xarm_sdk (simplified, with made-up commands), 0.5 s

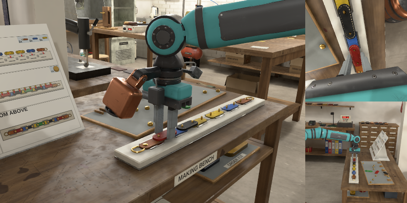R 748 88 39, 0 0 -100, -95 33 0, 27. Camera 512 704 333, 38 -87 -32, -91 -41 2
arm.set_servo_cartesian([748.0, 88.3, 39.2, 180.0, -0.2, -109.0])
arm.set_gripper_position(209)

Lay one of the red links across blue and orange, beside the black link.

arm.set_servo_cartesian([748.2, 87.8, 44.6, 180.0, -0.2, -109.0])
arm.set_gripper_position(310)
